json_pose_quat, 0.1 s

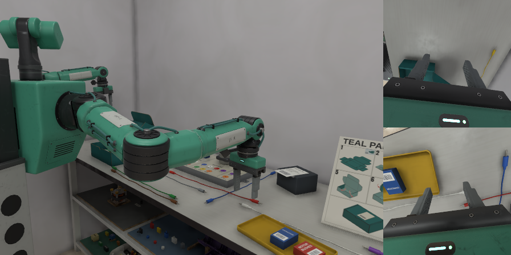R 207 -747 882, 1 0 -100, 47 88 1, 63. L 762 285 1045, 8 -3 -100, 92 -38 9, 68. Base. Camera -639 -919 1254, 90 39 -19, 40 -92 1
{"right": {"position": [0.207, -0.747, 0.882], "rotation": [0.005, 0.241, 0.971, 0.003], "gripper": 0.063}, "left": {"position": [0.762, 0.285, 1.045], "rotation": [0.034, 0.831, 0.555, 0.028], "gripper": 0.068}, "base": [0.000, 0.000, 0.000]}

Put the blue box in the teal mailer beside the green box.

{"right": {"position": [0.180, -0.792, 0.879], "rotation": [0.005, 0.245, 0.970, 0.003]}}
